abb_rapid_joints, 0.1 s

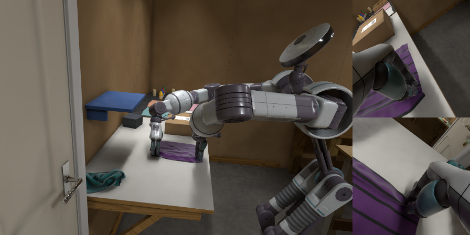R joints 102 34 -88 77 111 -58 -57, 793 -54 862, 0 0 -100, 0 100 0, 0, tips 21 46 155, 31 63 155, 5 58 153. L joints 126 31 -125 117 94 -24 -14, 542 -55 862, 1 0 -100, 1 100 0, 0, tips 21 -48 154, 30 -64 155, 6 -59 154. Torso joints 451. Base. Camera 635 1225 1509, 4 -95 -32, -100 -7 7
T_ROB_R: MoveAbsJ [102.3,33.7,-88.4,77.0,111.0,-57.7,-57.1], vmax, fine, tool0;
T_ROB_R: g_MoveTo 0.0;
T_ROB_R: Set_thumb [20.8,46.4,154.8];
T_ROB_R: Set_index [30.9,62.7,155.0];
T_ROB_R: Set_middle [5.2,58.4,153.4];
T_ROB_L: MoveAbsJ [126.4,31.2,-124.7,116.7,94.0,-23.5,-13.9], vmax, fine, tool0;
T_ROB_L: g_MoveTo 0.0;
T_ROB_L: Set_thumb [20.9,-47.5,154.0];
T_ROB_L: Set_index [29.9,-64.2,155.4];
T_ROB_L: Set_middle [5.7,-59.5,154.0];
Set_torso [450.7];
Set_base [0.0,0.0,0.0];

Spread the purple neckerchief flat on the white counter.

T_ROB_R: MoveAbsJ [102.1,33.5,-88.4,76.6,111.0,-57.7,-57.4], vmax, fine, tool0;
T_ROB_R: Set_thumb [24.8,78.4,141.8];
T_ROB_R: Set_index [28.9,44.7,147.0];
T_ROB_R: Set_middle [6.2,53.4,150.4];
T_ROB_L: MoveAbsJ [126.2,31.2,-124.7,116.5,94.0,-23.5,-14.1], vmax, fine, tool0;
T_ROB_L: Set_thumb [24.9,-76.5,142.0];
T_ROB_L: Set_index [28.9,-44.2,147.4];
T_ROB_L: Set_middle [6.7,-53.5,150.0];
Set_base [-0.1,0.2,0.0];
